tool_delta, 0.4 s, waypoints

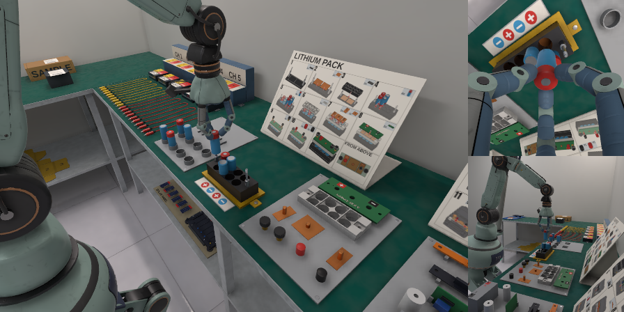R -70 337 605, 0 100 1, 45 0 89, 22, tips 0 -19 147, 16 9 146, -16 9 147. Base. Camera 490, -3 57 82, 100 5 0

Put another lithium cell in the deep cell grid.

R499499511501499497485t500506498i494497497m507496496 B500500500
